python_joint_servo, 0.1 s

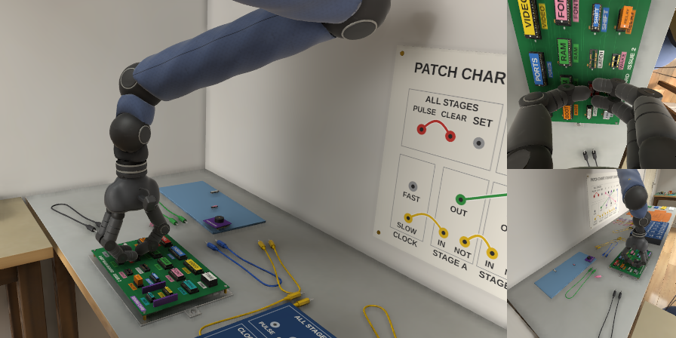R joints 78 47 -115 125 -67 -25 28, 496 -230 26, 0 0 -100, -73 68 0, 1, tips 0 -13 159, 15 11 160, -15 11 160. Torso joints 840. Camera -346 -635 507, 94 18 -30, 20 -98 4
arm.servo_j([1.368, 0.818, -2.001, 2.187, -1.165, -0.443, 0.488])
arm.gripper.move(0.001)
arm.move_thumb(0.000, -0.013, 0.159)
arm.move_index(0.015, 0.011, 0.160)
arm.move_middle(-0.015, 0.011, 0.160)
torso.move(0.840)

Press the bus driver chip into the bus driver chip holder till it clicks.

arm.servo_j([1.349, 0.816, -2.004, 2.167, -1.147, -0.454, 0.468])
arm.gripper.move(0.000)
arm.move_thumb(0.000, -0.003, 0.153)
arm.move_index(0.015, 0.001, 0.156)
arm.move_middle(-0.015, 0.002, 0.156)
